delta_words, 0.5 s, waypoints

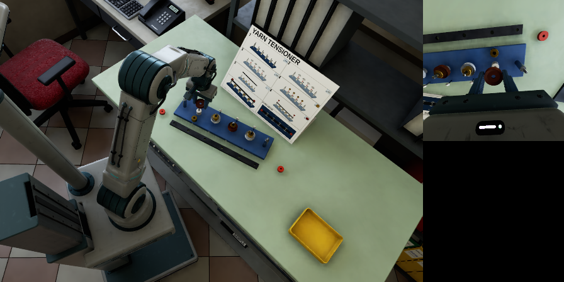R 26 940 649, 0 100 0, -88 0 47, 39. Base. Camera 1040, 7 89 45, 100 -7 0

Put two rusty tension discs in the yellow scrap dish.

R right 133 up 3 near 152 cw 5 close 5 B500500500
